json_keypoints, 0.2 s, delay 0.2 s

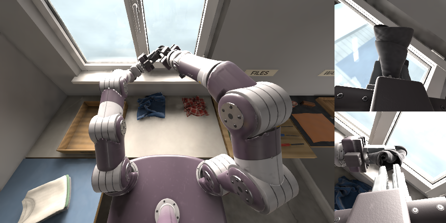R 587 16 1338, 88 35 -33, 47 -69 55, 13. L 687 50 1296, 46 -79 41, -12 -51 -85, 18. Base. Head 0 55. Camera 16 1 1640, 57 0 -82, 0 -100 0
{"right": {"points": [481.2, -25.2, 1376.6, 579.1, 27.5, 1328.6, 594.5, 5.2, 1346.6]}, "left": {"points": [632.9, 145.1, 1246.7, 685.2, 40.4, 1279.5, 689.8, 59.8, 1311.9]}, "base": [0.0, 0.0, 0.000], "head": [0.000, 0.958]}

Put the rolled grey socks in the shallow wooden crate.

{"right": {"points": [481.3, -25.2, 1376.5, 579.1, 27.6, 1328.6, 594.6, 5.3, 1346.5]}, "left": {"points": [609.1, 168.7, 1269.2, 691.1, 86.5, 1303.1, 692.2, 103.6, 1328.4]}, "base": [0.1, 0.0, 0.000]}
